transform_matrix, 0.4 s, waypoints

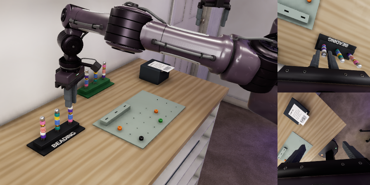R 555 -229 1209, 0 0 -100, -43 -91 0, 110. L 566 433 995, -1 0 -100, -55 83 0, 22. Base. Camera -205 831 1509, 65 -59 -47, -62 -77 11
right matrix: 0.905 -0.425 -0.001 0.555 -0.425 -0.905 0.000 -0.229 -0.001 0.000 -1.000 1.209; gripper: 0.110
left matrix: -0.832 -0.554 -0.007 0.566 -0.554 0.832 -0.003 0.433 0.008 0.001 -1.000 0.995; gripper: 0.022
base: 0.000 0.000 0.000

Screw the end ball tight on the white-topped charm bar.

right matrix: 0.905 -0.425 -0.002 0.555 -0.425 -0.905 0.001 -0.230 -0.002 0.000 -1.000 1.209
left matrix: -0.088 -0.996 -0.001 0.566 -0.996 0.088 -0.006 0.433 0.006 0.000 -1.000 0.995
